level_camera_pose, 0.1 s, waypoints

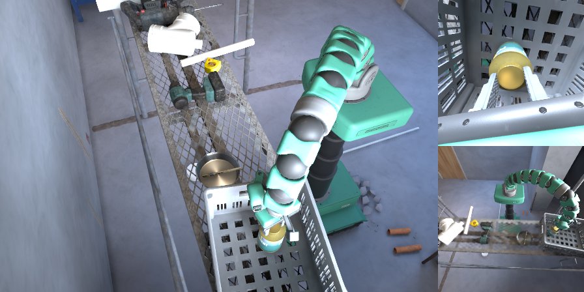R 136 934 406, 0 100 0, -87 0 -50, 42. Camera 1055, -1 81 59, 100 2 0
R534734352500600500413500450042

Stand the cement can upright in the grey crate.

R534734352500600501413500450064
